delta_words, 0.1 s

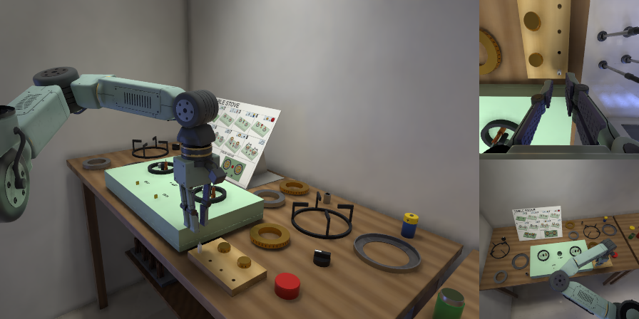R -83 347 626, 0 100 0, -76 0 -65, 20. Base. Camera 445, 1 31 95, 100 -3 0

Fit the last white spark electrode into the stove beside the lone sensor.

R down 18 away 1 B500500500
